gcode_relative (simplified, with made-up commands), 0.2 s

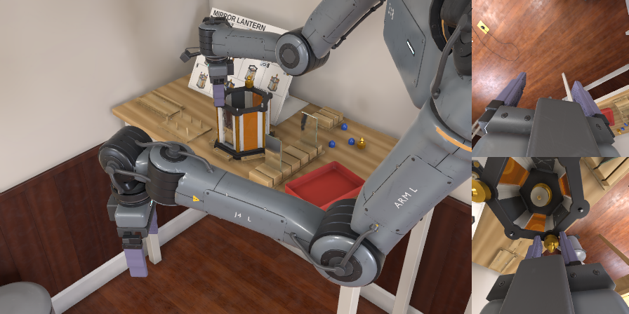R 418 -613 174, 0 0 -100, -16 99 0, 37. L 496 63 246, 0 0 -100, 0 -100 0, 94. Base. Camera 282 712 917, 6 -81 -58, -100 -5 -3

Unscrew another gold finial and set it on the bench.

T1 G91 G1 X0.0 Y0.3 Z-0.3 A-0.1 B0.3 C-23.8 S0.0
